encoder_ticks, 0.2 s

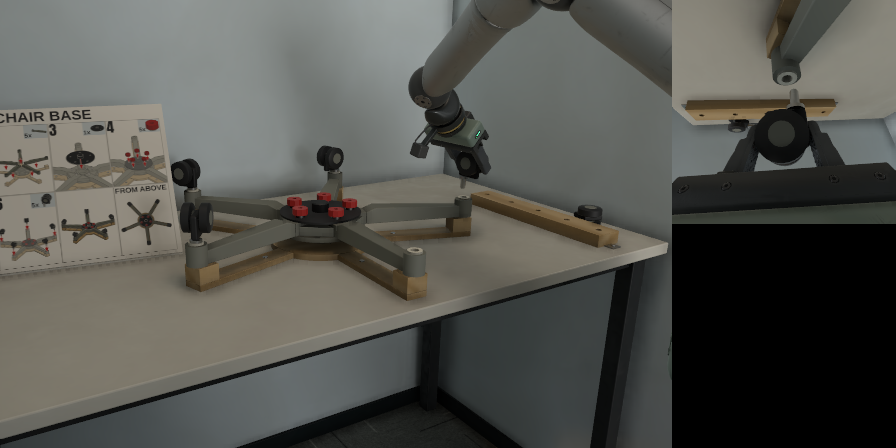R joints -18 49 -42 90 -17 50 103, 577 -248 149, -13 -67 -73, 97 -23 4, 51. Torso joints 460. Camera 75 974 427, 54 -79 -30, -82 -57 1
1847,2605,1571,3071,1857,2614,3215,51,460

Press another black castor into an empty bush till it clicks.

1833,2622,1567,3071,1846,2627,3219,41,460
